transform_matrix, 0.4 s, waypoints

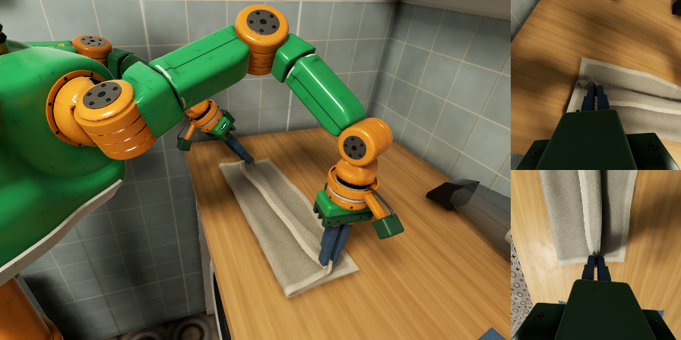R 222 -443 44, -1 3 -100, 67 -74 -3, 5. L 426 -171 49, 42 -44 -79, -39 -88 28, 4. Camera -150 -472 457, 75 35 -56, 45 -89 4
right matrix: 0.742 0.671 -0.006 0.222 0.671 -0.741 0.031 -0.443 0.016 -0.027 -1.000 0.044; gripper: 0.005
left matrix: 0.816 -0.394 0.422 0.426 -0.197 -0.877 -0.439 -0.171 0.543 0.275 -0.793 0.049; gripper: 0.004

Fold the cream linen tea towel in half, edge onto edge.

right matrix: 0.741 0.672 -0.003 0.227 0.672 -0.740 0.025 -0.447 0.014 -0.020 -1.000 0.035
left matrix: 0.816 -0.410 0.408 0.431 -0.179 -0.850 -0.495 -0.173 0.550 0.331 -0.767 0.041; gripper: 0.003
